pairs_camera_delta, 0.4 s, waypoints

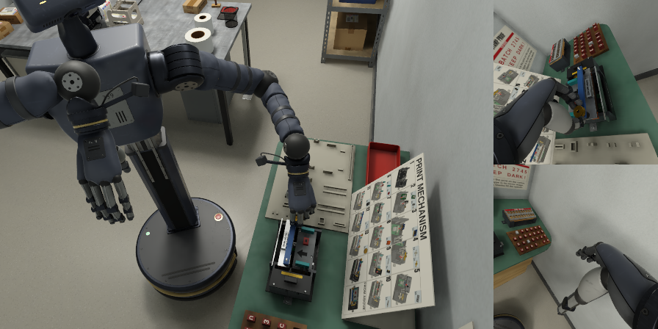R -242 53 674, 8 61 79, 22 76 -61, 96, tips 15 -12 123, 21 106 124, 4 106 125, -13 107 122, -28 104 102. L 144 156 1011, 8 65 75, -5 -75 66, 21, tips 15 -29 125, 24 -64 126, 6 -65 126, -10 -40 66, -22 -39 60. Base. Camera 1020, -8 -61 -79

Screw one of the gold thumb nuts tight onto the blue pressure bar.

R: position x=+1 y=-1 z=+0 thumb thumb_x=+0 thumb_y=+0 thumb_z=+0 | L: position x=+0 y=+0 z=+0 rotation rx=+0.9 ry=+6.2 rz=+8.0 grip=-20 thumb thumb_x=+4 thumb_y=-37 thumb_z=-17 index index_x=-2 index_y=+17 index_z=-7 middle middle_x=-1 middle_y=+17 middle_z=-9 ring ring_x=+0 ring_y=+0 ring_z=-4 little little_x=+2 little_y=-1 little_z=-4 | base forward=+0 left=+0 turn_left=-0.1
